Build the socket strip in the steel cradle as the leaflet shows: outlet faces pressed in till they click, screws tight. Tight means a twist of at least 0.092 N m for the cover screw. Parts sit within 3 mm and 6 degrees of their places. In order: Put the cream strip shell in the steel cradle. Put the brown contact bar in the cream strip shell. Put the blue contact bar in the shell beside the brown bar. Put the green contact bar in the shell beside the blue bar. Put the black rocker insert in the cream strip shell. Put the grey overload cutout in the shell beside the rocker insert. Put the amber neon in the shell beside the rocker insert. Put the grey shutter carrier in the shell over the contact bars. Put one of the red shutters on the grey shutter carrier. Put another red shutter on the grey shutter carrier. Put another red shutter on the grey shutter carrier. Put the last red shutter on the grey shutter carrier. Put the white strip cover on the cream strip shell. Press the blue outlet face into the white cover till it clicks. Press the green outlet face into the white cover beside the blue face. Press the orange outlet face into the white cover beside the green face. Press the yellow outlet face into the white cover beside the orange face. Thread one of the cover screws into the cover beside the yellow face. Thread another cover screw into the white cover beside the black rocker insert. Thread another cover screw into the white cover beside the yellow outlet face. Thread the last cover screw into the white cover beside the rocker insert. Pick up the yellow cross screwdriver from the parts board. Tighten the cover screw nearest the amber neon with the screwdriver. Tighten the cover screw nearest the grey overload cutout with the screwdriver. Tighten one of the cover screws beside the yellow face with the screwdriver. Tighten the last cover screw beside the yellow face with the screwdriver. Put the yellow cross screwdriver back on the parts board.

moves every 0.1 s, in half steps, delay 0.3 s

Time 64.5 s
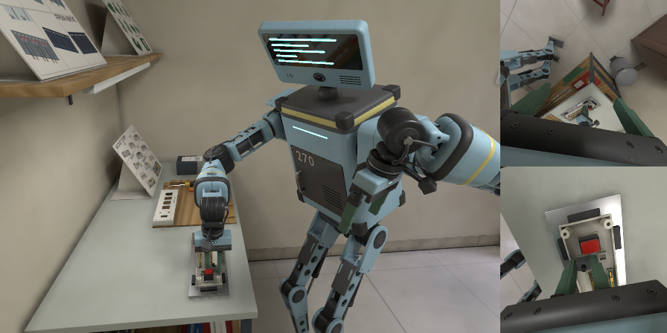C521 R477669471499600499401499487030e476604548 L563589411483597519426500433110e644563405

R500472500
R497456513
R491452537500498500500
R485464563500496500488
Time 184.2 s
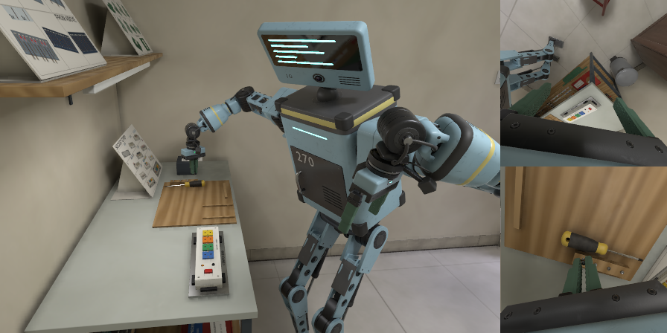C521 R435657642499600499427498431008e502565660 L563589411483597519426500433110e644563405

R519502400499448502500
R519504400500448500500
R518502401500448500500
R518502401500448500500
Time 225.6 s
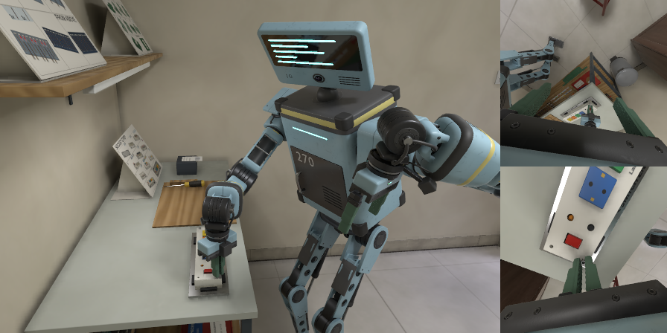C521 R482663457499600499582502557008e498618533 L563589411483597519426500433110e644563405

hold
hold
R500500500
hold
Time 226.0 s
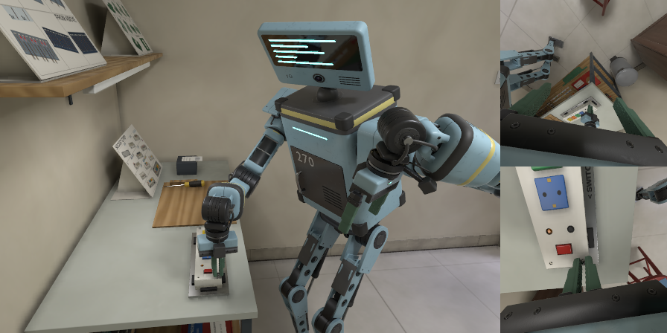C521 R482663457499600498597501524008e500619533 L563589411483597519426500433110e644563405

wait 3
R500502500500456500510e469480506
R501502498500410500506e442458512
R498502499500396500500e444452512
R499502502500394500500
R499500502500394500500
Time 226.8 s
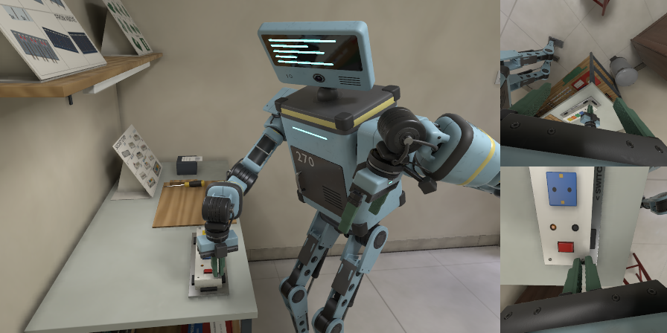C521 R482663457499600498584502554014e494615534 L563589411483597519426500433110e644563405

R500500500500396500500
R498498499500396500500
R500500500500396500500
R500500500500396500500
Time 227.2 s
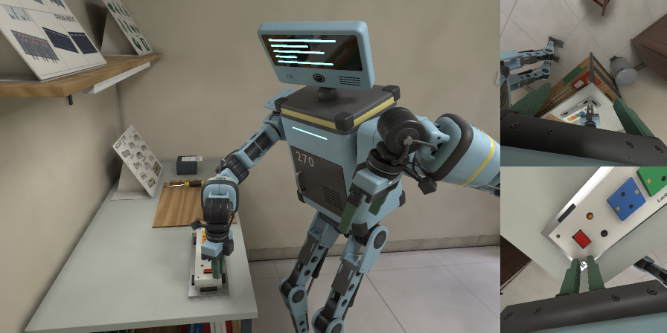C521 R482663457499600498519502598014e488609535 L563589411483597519426500433110e644563405

R502500501500396500500
R500498500500396500500
R500500500500394500500
R500500500500394500500
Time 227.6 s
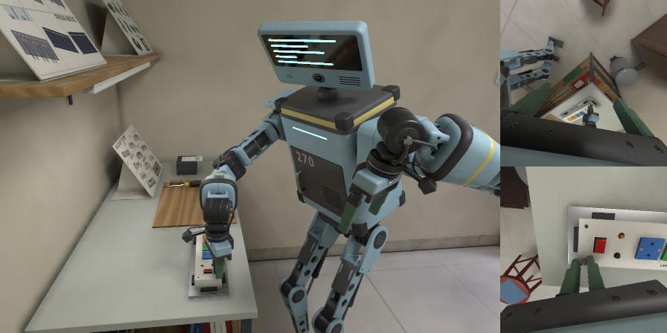C521 R482663457499600499442500582014e486605535 L563589411483597519426500433110e644563405

R500500500500396500500
R500500500500396500500
R500500500500396500500
R500500500500396500500
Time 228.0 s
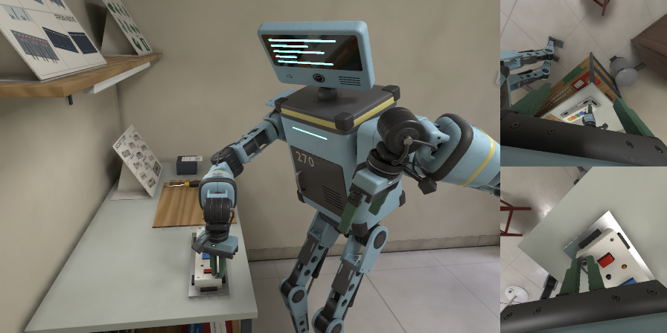C521 R482663457499600499401499515014e484602535 L563589411483597519426500433110e644563405

R500500500500396500500
R500500500500396500500
R500500500500394500500e498496499
R500500500500394500500
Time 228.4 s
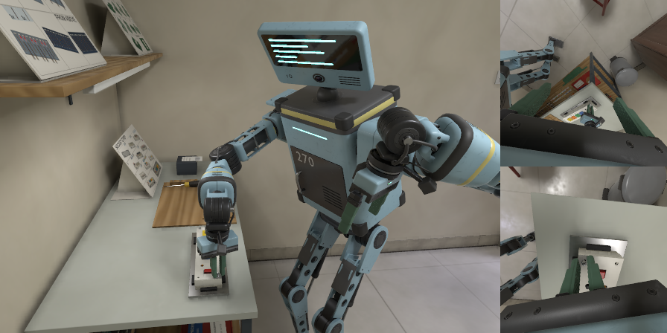C521 R482663457499600499420498439014e483599535 L563589411483597519426500433110e644563405

R500500500500396500500
R498498499500396500500
R500500500500396500500
R500500500500396500500
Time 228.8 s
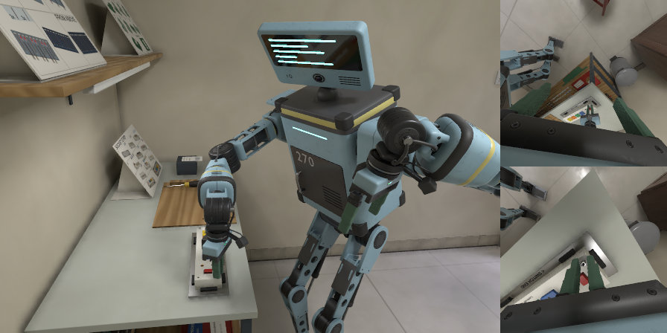C521 R482663457499600499489498401014e482598535 L563589411483597519426500433110e644563405

R500500500500396500500
R501500498500394500500
R501500498500410500500
R500500500500486500500
